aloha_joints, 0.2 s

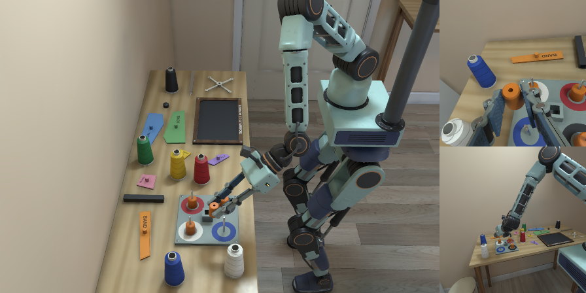R joints -29 43 33 121 -128 52 -37, 455 421 144, 74 29 -61, 36 -93 -1, 29. Torso joints 391. Base. Camera 446 1174 1057, 1 -74 -67, -100 -1 1
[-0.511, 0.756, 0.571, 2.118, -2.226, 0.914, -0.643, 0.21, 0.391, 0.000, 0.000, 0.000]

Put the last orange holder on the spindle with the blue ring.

[-0.540, 0.778, 0.575, 2.174, -2.225, 0.981, -0.581, 0.00, 0.391, 0.000, 0.000, 0.000]
